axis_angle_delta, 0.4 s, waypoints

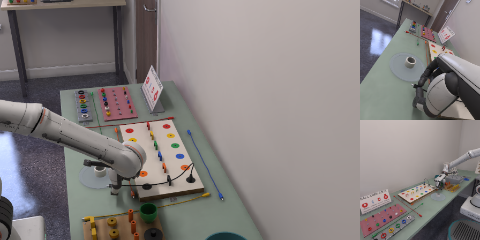R 432 157 35, -15 12 -98, 27 96 7, 0, tips 24 52 154, 26 78 156, 9 63 90, -14 58 81, -31 59 73. Base. Camera 307 -947 1002, 25 81 -53, 96 -28 4

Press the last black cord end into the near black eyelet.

position: 2.4 1.3 1.4; rotation: -0.27 -0.41 -0.87 24.9; thumb: 0.2 1.3 -0.6; index: 0.2 -1.2 -0.6; middle: 0.0 0.1 -0.1; ring: 0.0 0.3 -0.2; little: 0.1 0.0 0.0
base: 0.0 0.0 0.0
